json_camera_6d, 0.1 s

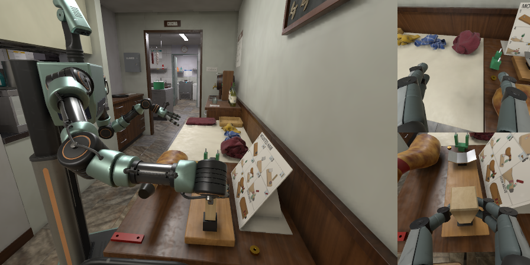R 41 199 622, 6 42 91, 100 2 -7, 29, tips 0 -23 145, 12 24 146, -12 24 146. L -145 -80 1275, 85 47 24, 6 36 -93, 126, tips 0 75 145, 12 -74 147, -12 -74 147. Base. Camera 556, 1 -95 -30
{"right": {"position": [0.041, 0.199, 0.622], "rotation": [0.046, -0.909, 0.415, 0.997, 0.017, -0.072], "gripper": 0.029, "thumb": [0.000, -0.023, 0.145], "index": [0.012, 0.024, 0.146], "middle": [-0.012, 0.024, 0.146]}, "left": {"position": [-0.145, -0.080, 1.275], "rotation": [0.528, -0.802, -0.278, 0.062, 0.364, -0.930], "gripper": 0.126, "thumb": [0.000, 0.075, 0.145], "index": [0.012, -0.074, 0.147], "middle": [-0.012, -0.074, 0.147]}, "base": [0.000, 0.000, 0.000]}

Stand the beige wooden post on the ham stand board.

{"right": {"position": [0.040, 0.205, 0.624], "rotation": [0.046, -0.908, 0.415, 0.997, 0.018, -0.072], "gripper": 0.014, "thumb": [0.000, 0.008, 0.130], "index": [0.012, -0.001, 0.137], "middle": [-0.012, 0.000, 0.137]}, "left": {"position": [-0.145, -0.079, 1.275], "rotation": [0.528, -0.802, -0.278, 0.062, 0.363, -0.930], "gripper": 0.126, "thumb": [0.000, 0.075, 0.145], "index": [0.012, -0.074, 0.147], "middle": [-0.012, -0.074, 0.147]}, "base": [0.000, 0.000, 0.000]}
